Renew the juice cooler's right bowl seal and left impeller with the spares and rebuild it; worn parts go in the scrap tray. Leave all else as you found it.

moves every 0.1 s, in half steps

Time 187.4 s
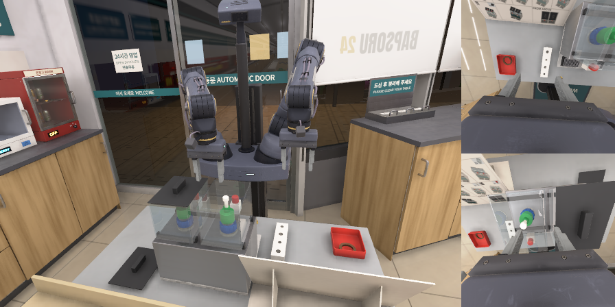C521 R480590429500600500403500524064e462518507 L548589440499600500403499526072e573502511

R572544498
R544554500
R521548501
R507534504
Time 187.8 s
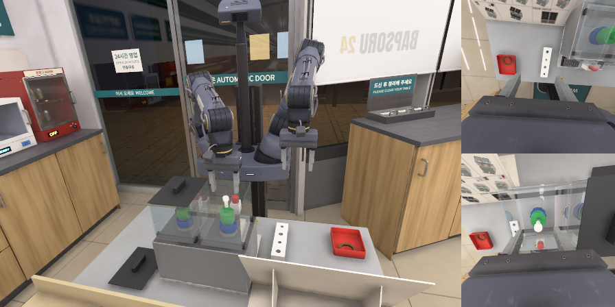C521 R489600429500600500403500524064e468522504 L548589440499600500403499526072e573502511

hold
R499504504
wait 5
R497502503
hold
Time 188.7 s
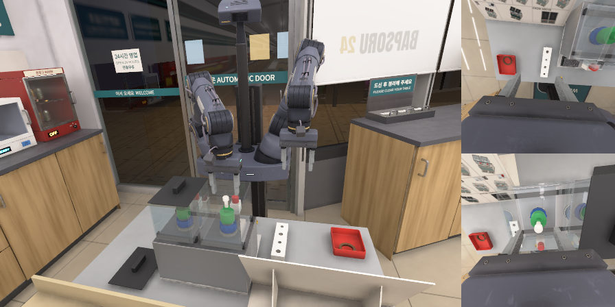C521 R488601429500600500403500524064e468523504 L548589440499600500403499526072e573502511

hold
hold
R499516504
R497534506
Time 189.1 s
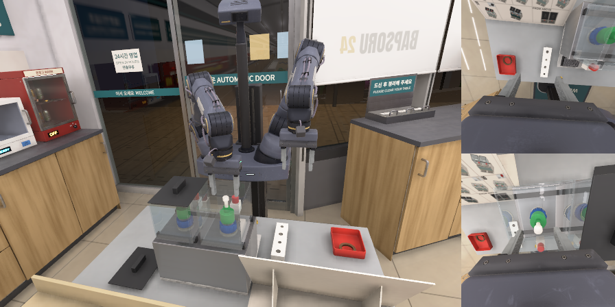C521 R488604429500600500403500524064e468523503 L548589440499600500403499526072e573502511

R496558504
R497574503
R500574503
R500564503
